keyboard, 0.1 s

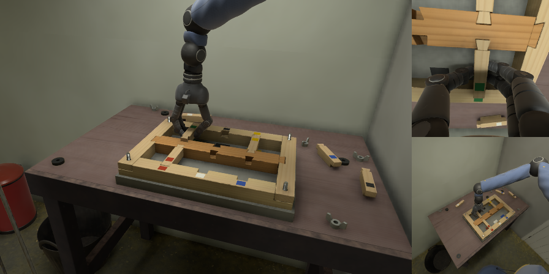R -41 421 878, -3 100 0, -96 -3 29, 20, tips 0 -22 175, 15 21 178, -15 21 178. Base. Camera 499, 1 45 89, 100 -3 0

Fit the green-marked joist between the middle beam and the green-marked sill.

> f3 x15
